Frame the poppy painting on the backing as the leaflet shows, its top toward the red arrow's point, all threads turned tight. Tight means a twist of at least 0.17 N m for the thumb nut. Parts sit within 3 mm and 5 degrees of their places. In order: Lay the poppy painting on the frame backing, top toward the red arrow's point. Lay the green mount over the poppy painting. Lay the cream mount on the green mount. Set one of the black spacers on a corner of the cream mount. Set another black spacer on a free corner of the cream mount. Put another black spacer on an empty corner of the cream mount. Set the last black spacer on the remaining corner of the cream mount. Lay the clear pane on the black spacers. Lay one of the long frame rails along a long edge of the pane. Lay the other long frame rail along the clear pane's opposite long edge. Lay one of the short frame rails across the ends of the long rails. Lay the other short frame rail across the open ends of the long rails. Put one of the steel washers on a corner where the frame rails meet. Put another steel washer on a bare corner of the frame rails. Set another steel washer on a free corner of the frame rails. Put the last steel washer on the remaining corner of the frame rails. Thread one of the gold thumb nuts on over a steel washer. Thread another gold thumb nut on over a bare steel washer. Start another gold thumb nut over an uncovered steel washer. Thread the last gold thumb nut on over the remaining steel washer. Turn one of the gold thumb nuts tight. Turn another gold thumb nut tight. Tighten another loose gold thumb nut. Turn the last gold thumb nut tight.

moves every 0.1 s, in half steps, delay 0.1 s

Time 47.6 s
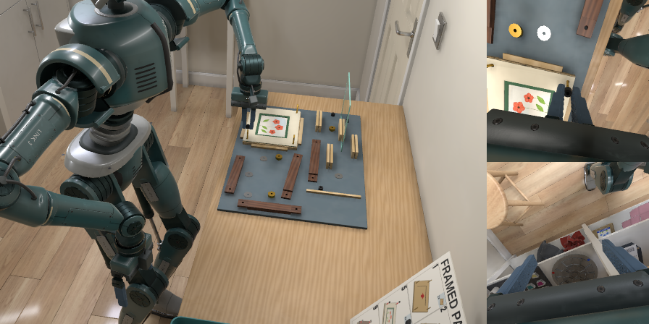C538 R439749445500600500533500594110e391646413 L507733594500600496401500514013e488648662

L500512500
L500510502
L501510504
L500510502
L500510502
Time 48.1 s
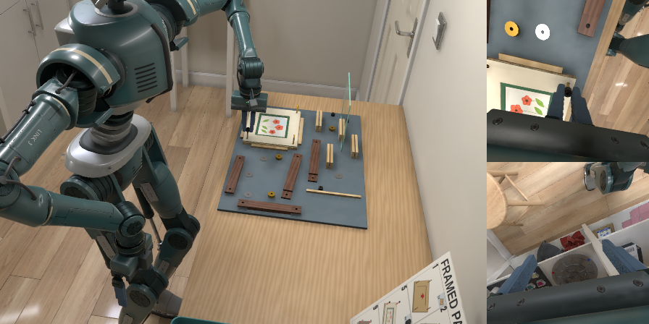C538 R439749445500600500533500594110e391646413 L507736594500600496401500514013e488649661

L500510502
L500512500502500500500
L502512500504500499500
L500510498504500499500
L500510498504500498500
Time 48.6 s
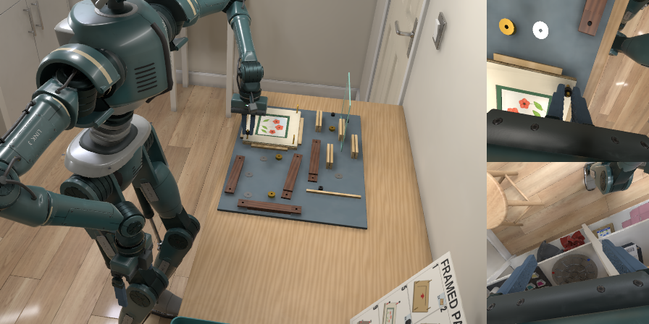C538 R439749445500600500533500594110e391646413 L507739594500600497401500514013e490650660

L500510498504500499500
L500510500504500499500
L500510500e511500491
L500510498
L502510498
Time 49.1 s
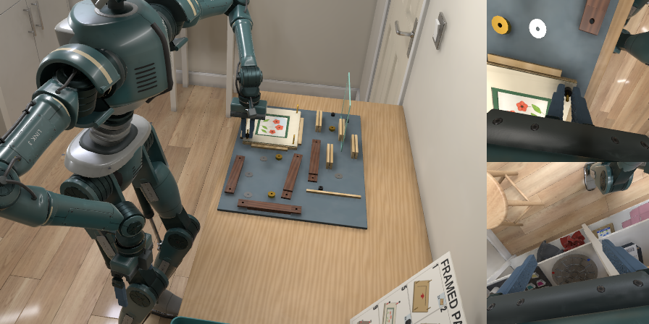C538 R439749445500600500533500594110e391646413 L507742594501600500401501514013e493652658

L500508500500500500500
L500506500
hold
hold
L500500500
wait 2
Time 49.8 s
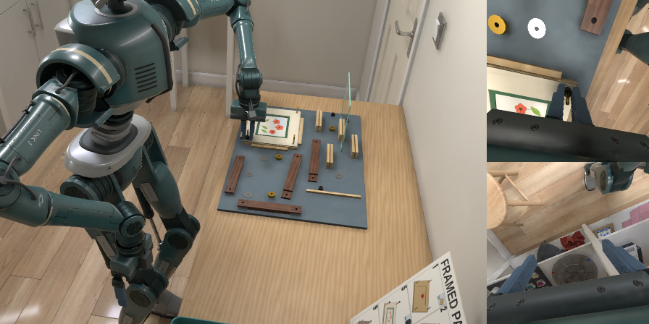C538 R439749445500600500533500594110e391646413 L507743594501600501401501514013e493652657

hold
L500500500500500500510
L500500500500500500508
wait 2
L500494500
L500480500
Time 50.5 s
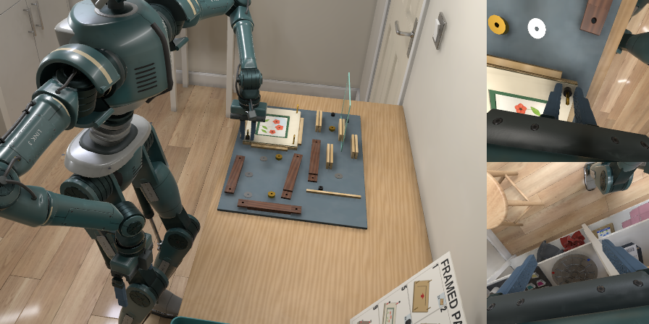C538 R439749445500600500533500594110e391646413 L507743594501600501401501514021e493652657

L503460496500500500506
L512438486
L527434470
L548454452
L562480434
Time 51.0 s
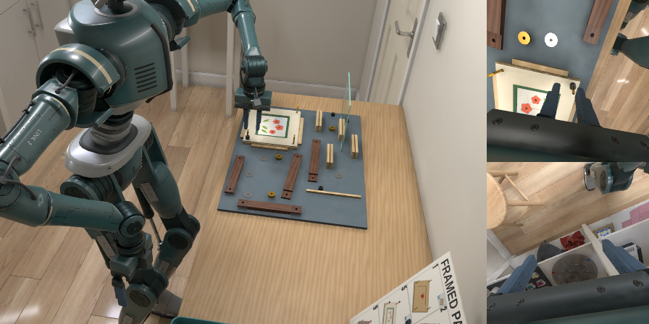C538 R439749445500600500533500594110e391646413 L512730589501600501401501514027e493649658

L567500427
L570508429e563510427
L570512429e557508426
L569514427
L569514427
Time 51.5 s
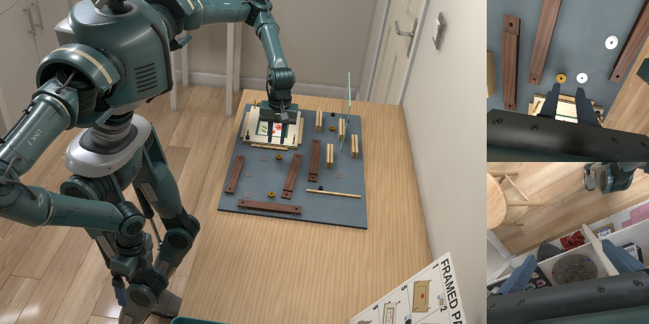C538 R439749445500600500533500594110e391646413 L531731569500600501401500514027e510652640

L570512429
L568512429
L567514427
L569514427
L568512431498500500500
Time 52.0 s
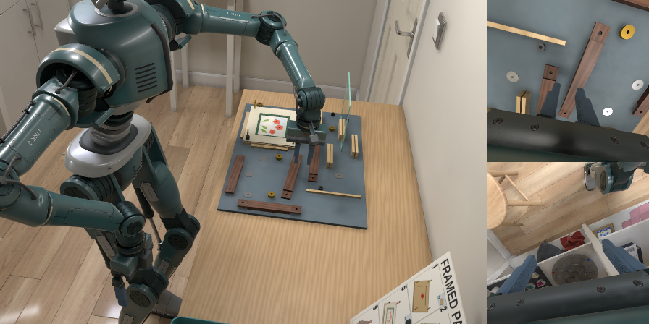C538 R439749445500600500533500594110e391646413 L550735549500600501401500514027e521657617

L561512438
L546516452
L525522475
L509524493
L502518502
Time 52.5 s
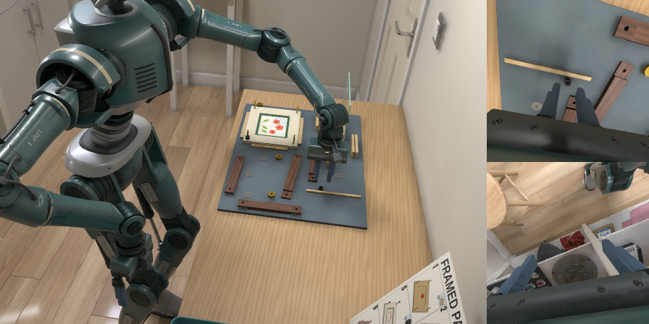C538 R439749445500600500533500594110e391646413 L561739537499600500401499514027e522661596

L500512502
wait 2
L500500500
hold
L500506500
L500516502
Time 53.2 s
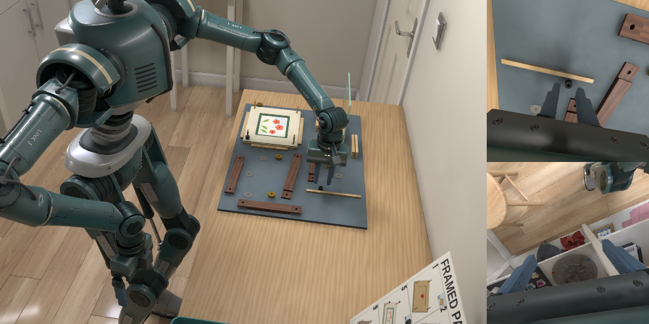C538 R439749445500600500533500594110e391646413 L562741537500600500401500514027e522662596

L498524502
L498524500
L500520500500502498500
L500514502
L500506500
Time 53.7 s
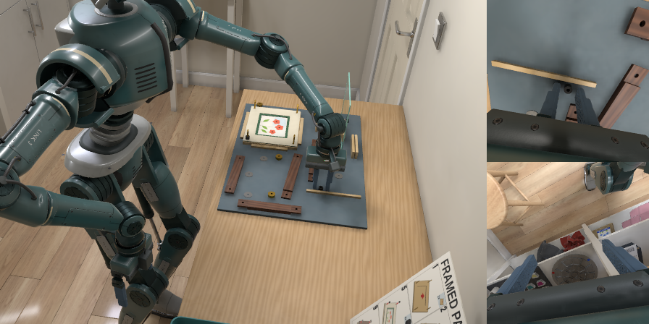C538 R439749445500600500533500594110e391646413 L561747537500600500401500514027e521665594

L500502500
hold
L500500500500500500473
hold
hold
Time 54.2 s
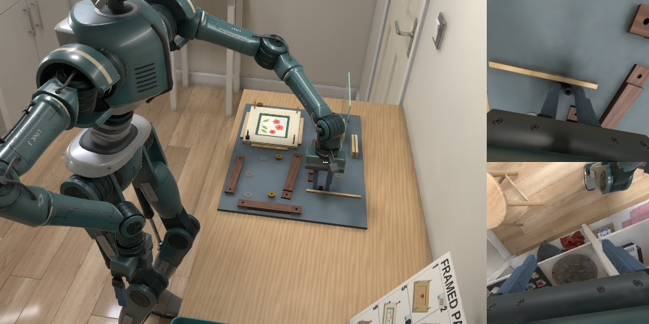C538 R439749445500600500533500594110e391646413 L561748537501600500401501514022e521665594

hold
hold
L499488506
L496472515
L489466540
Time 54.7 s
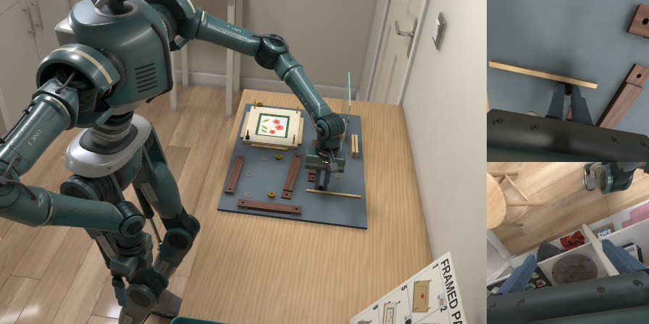C538 R439749445500600500533500594110e391646413 L561747538501600500401501515013e521665595

L478468567
L473468586
L472468594e486468599
L470470595
L469470593
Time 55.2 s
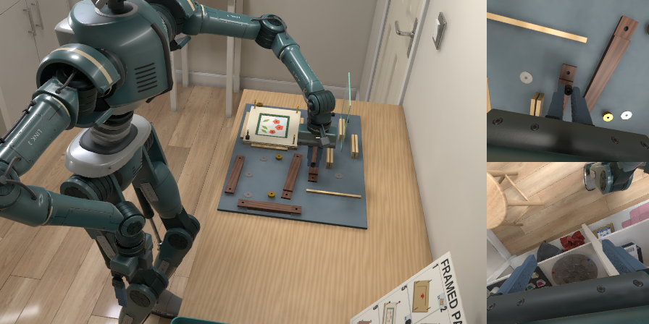C538 R439749445500600500533500594110e391646413 L556737556501600500401501514013e520658618

L470470595502500502500
L472470594
L475472586
L477476575
L484488552
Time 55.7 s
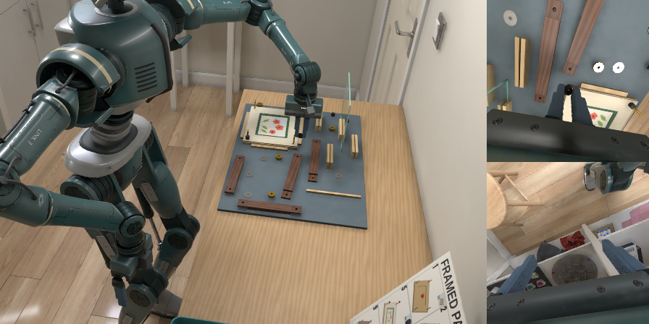C538 R439749445500600500533500594110e391646413 L547729582501600501401501514013e509651642

L492502529
L496510513
L499512504
L500508500
hold
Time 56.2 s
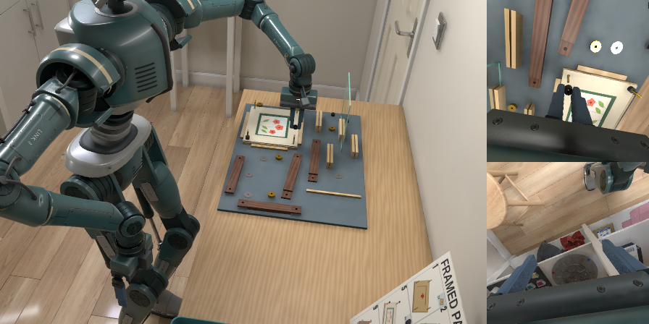C538 R439749445500600500533500594110e391646413 L545729590501600501401500514013e505650648

hold
hold
L500504500498500500500
L500508500494500501500
L500510500494500501500
L502510500494500501500
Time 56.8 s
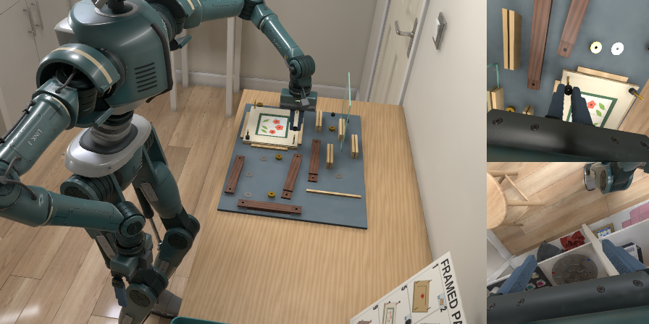C538 R439749445500600500533500594110e391646413 L545731589500600498401500515013e504650648

L500512500
L500512500496500501500
L500510498498500500500
L500510500
L500510500
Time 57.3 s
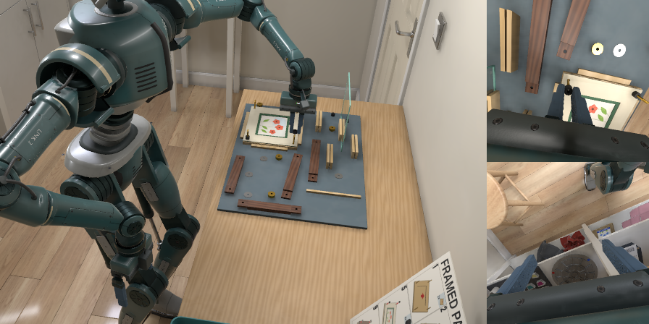C538 R439749445500600500533500594110e391646413 L545733589500600495401500514013e504651648

L500510500
L500510500
L500512502
L501510504
L500510502
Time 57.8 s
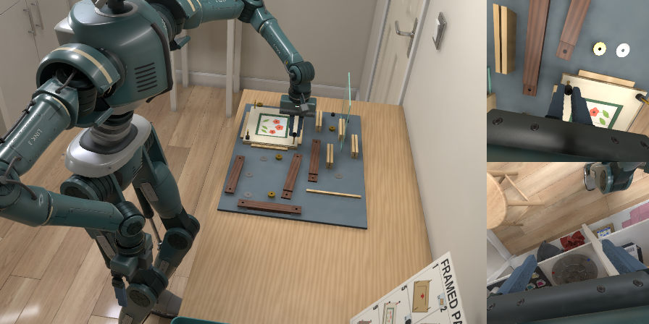C538 R439749445500600500533500594110e391646413 L545736590500600496401500514013e504652648

L500510502
L500512500502500500500
L500512500504500499500
L500510500504500499500
L500510498504500499500
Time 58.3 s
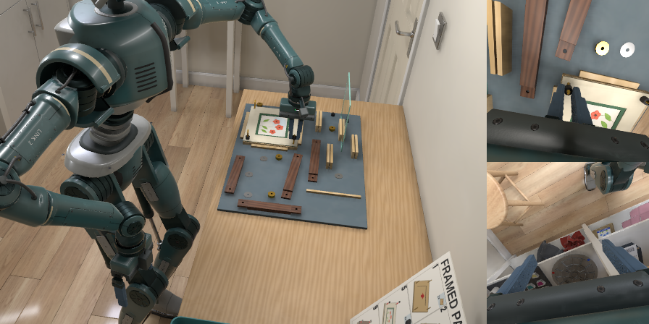C538 R439749445500600500533500594110e391646413 L545739590500600497401500514013e505654647

L500510498504500499500
L500510500
L500510500502500500500
L500510498502500500500
L500510498
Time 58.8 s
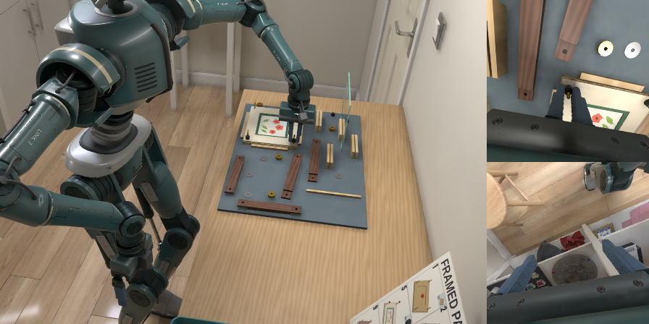C538 R439749445500600500533500594110e391646413 L545742590500600500401500514013e506655645

L500510500
L500508500
hold
hold
L500500500500500500510
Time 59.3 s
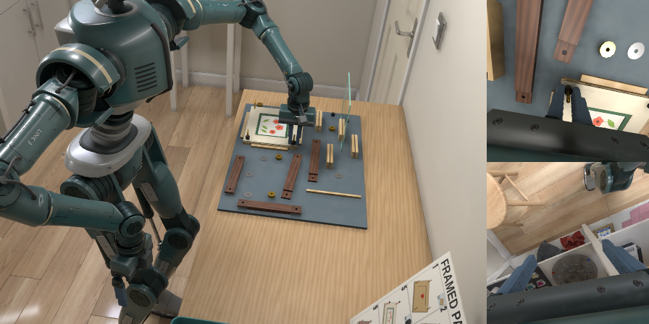C538 R439749445500600500533500594110e391646413 L545744589500600500401500515013e506656644

L500500500500500500508
hold
hold
L502494502
L505480505500502500500
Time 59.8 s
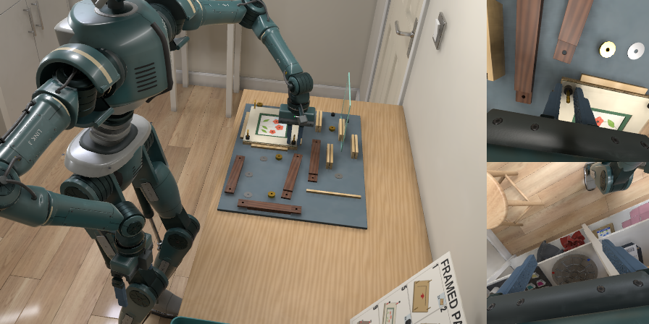C538 R439749445500600500533500594110e391646413 L545744589500600500401500515021e506656644

L512470517502512498506e495482511
L531472538505530493500e494480513
L548480560509546491500e490484515
L558488575511556491500e486488518
L563492583511560489500e486486518
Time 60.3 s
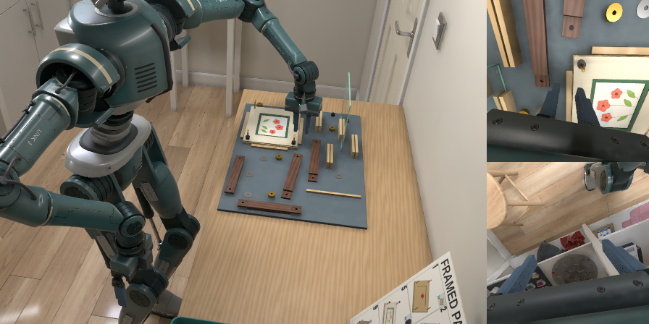C538 R439749445500600500533500594110e391646413 L553737600506600504408504540027e504652647

L565494585510562487500
L565492583512562486500
L567492582512562486500
L567492580513562488500
L564494579513562488500
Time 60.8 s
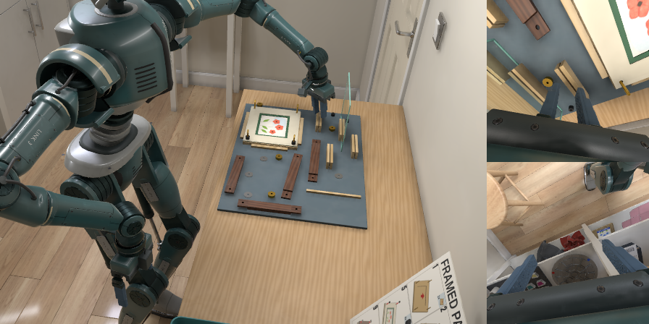C538 R439749445500600500533500594110e391646413 L571735623521598507447505584027e501649652

L562496575510560487500
L550502562509550489500
L536512546507536493500
L519522520
L504526503502504498500
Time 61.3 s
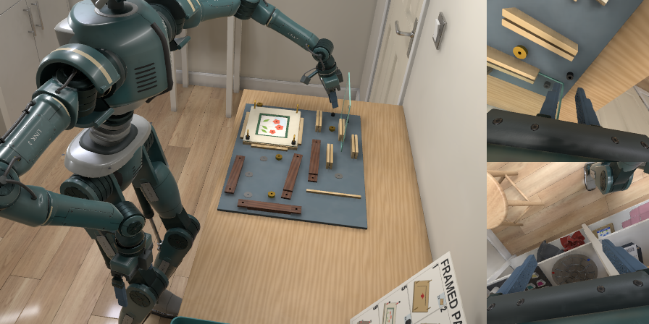C538 R439749445500600500533500594110e391646413 L584737640531595504488500599027e501651652

L500520498
L500512500
hold
hold
hold
L498514498500502502500
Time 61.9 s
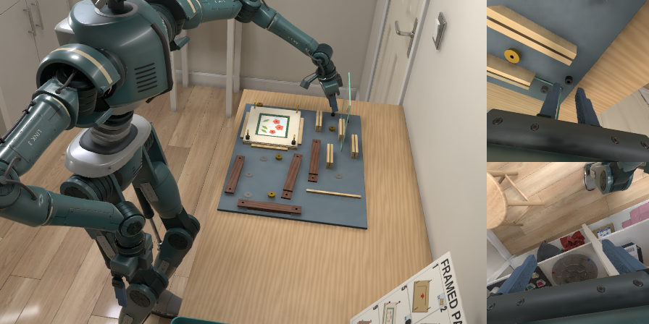C538 R439749445500600500533500594110e391646413 L584740640532595504489500599027e502653650

L498526498
L498528500
L498522502
L500514500500502500500
L500508500500502500473
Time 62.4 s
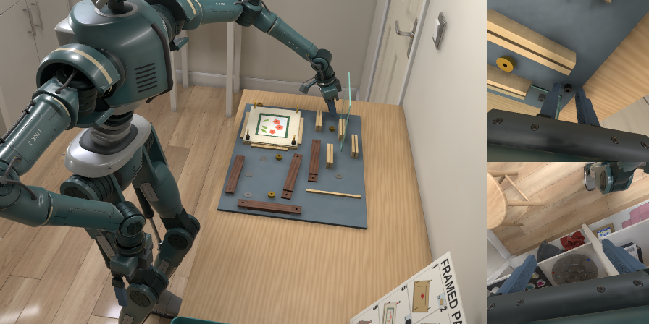C538 R439749445500600500533500594110e391646413 L584746640531595504490499599027e503656648

L500504500
hold
hold
L500496500
L498482500500498500500
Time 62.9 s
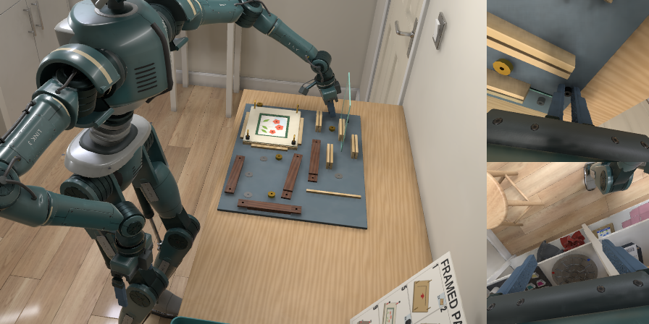C538 R439749445500600500533500594110e391646413 L584747640531595503491499600012e503656648

L492466501500494500500
L472452502500484500500
L448446503500472500500
L422458504500458502500
L406472504500450502500
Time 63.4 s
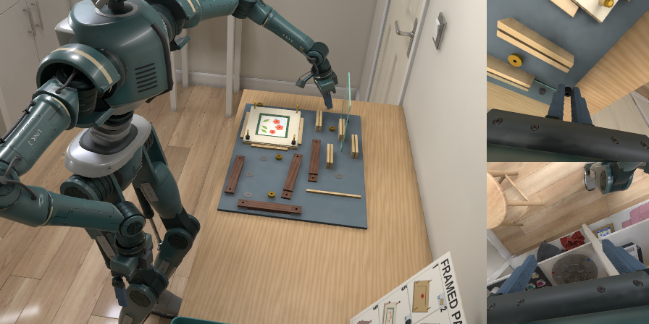C538 R439749445500600500533500594110e391646413 L578737640531595507479499598012e497650655

L400480503500446502500
L396480503498442502500
L398480505498444502500
L398480503500444502500
L396482503500444502500
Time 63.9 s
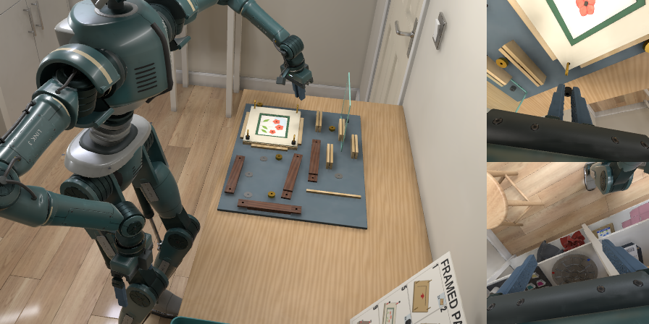C538 R439749445500600500533500594110e391646413 L551730641524595521434500575012e481645666

L396482503500444502500
L398480503500444502500
Re500498500 L399482501500444502500e450492516
L413490501500452502500
L434502500498464502500
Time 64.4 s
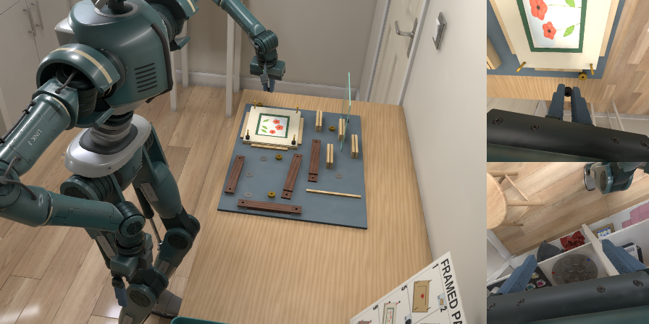C538 R439749445500600500533500594110e391646413 L523724641510595531405500531012e467641671

L462516501498480502500
L488524500
L500522500
L500514500
L500506500
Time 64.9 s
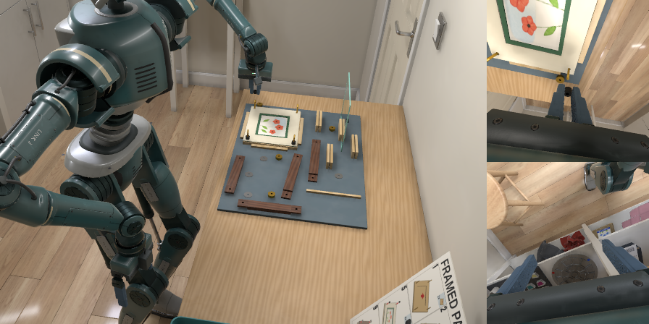C538 R439749445500600500533500594110e391646413 L513727641504595531401500515012e465640672

hold
hold
hold
L502504500
L502508500496500501500
L502510502
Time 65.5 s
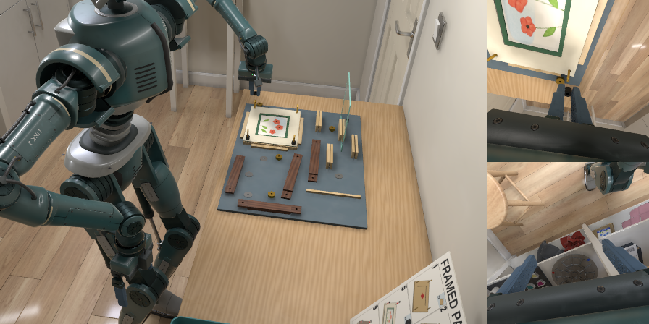C538 R439749445500600500533500594110e391646413 L514729641504595531401500515012e465640671

L502510502496500499500
L502510500496500501500
L500510500
L500512500
L500512500
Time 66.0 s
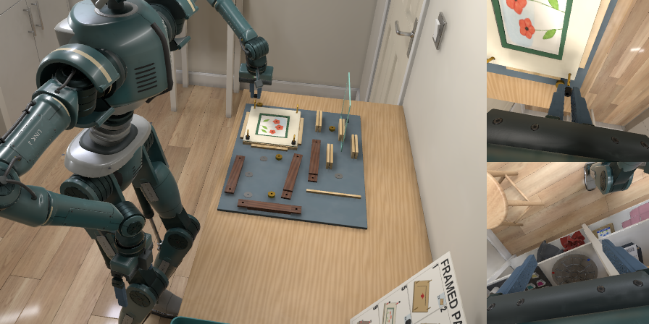C538 R439749445500600500533500594110e391646413 L514732641504596528401500515012e466640671

L500510500
L500508500
L500510500
L500510502
L500508502
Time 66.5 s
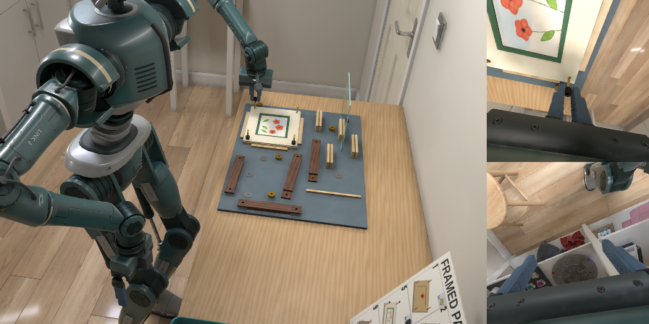C538 R439749445500600500533500594110e391646413 L514734641504596528401500515012e467641671

L500510502
L500510502
L500510502
L500510502502500500500
L500512502504500499500
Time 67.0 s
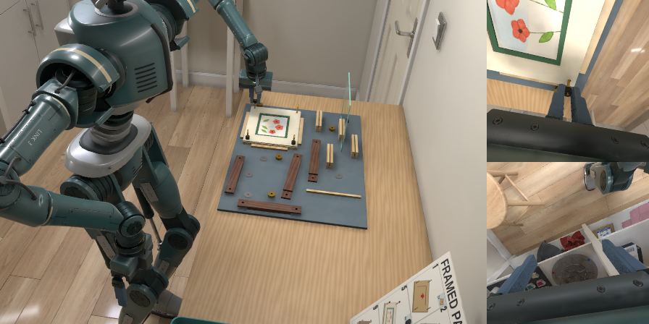C538 R439749445500600500533500594110e391646413 L514737642504596528401500515012e469641671

L500510500504500499500
L500510500504500498500
L500510500504500498500
L500510498504500499500
L500510498
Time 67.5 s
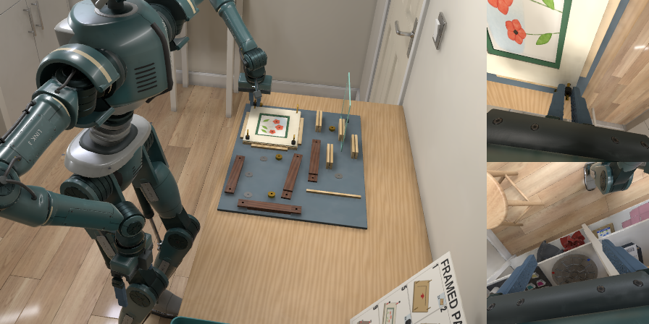C538 R439749445500600500533500594110e391646413 L514740642505595531401501515012e471642670

L500510498502500500500
L500510500
L500510500
L500508500
hold
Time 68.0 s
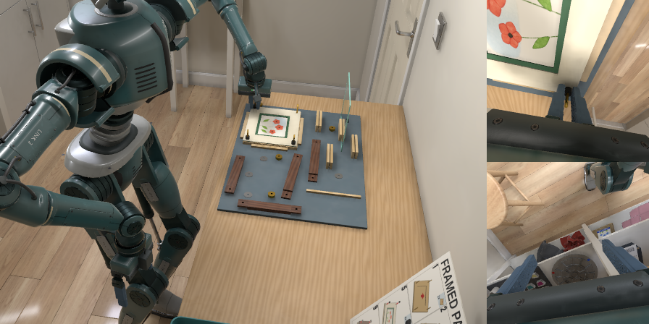C538 R439749445500600500533500594110e391646413 L514743641505594532401500515012e474643669

L500502500
hold
hold
L500502500500500500510
L500502500500500500509
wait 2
